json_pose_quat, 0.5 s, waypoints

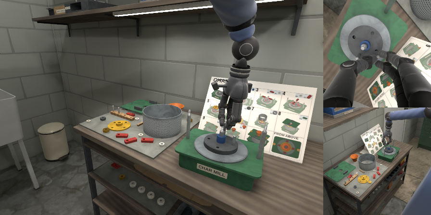R 928 -463 152, 2 8 -100, 65 76 7, 0, tips 0 -10 176, 15 12 178, -15 5 175. Base. Camera 351 -758 433, 61 71 -35, 76 -65 1
{"arm": {"position": [0.928, -0.463, 0.152], "rotation": [0.004, -0.346, -0.937, -0.041], "gripper": 0.000, "thumb": [0.000, -0.010, 0.176], "index": [0.015, 0.012, 0.178], "middle": [-0.015, 0.005, 0.175]}, "base": [0.000, 0.000, 0.000]}

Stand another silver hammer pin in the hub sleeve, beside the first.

{"arm": {"position": [0.927, -0.463, 0.146], "rotation": [0.012, -0.346, -0.937, -0.053], "thumb": [0.000, -0.004, 0.173], "index": [0.015, 0.001, 0.174], "middle": [-0.015, 0.004, 0.175]}}
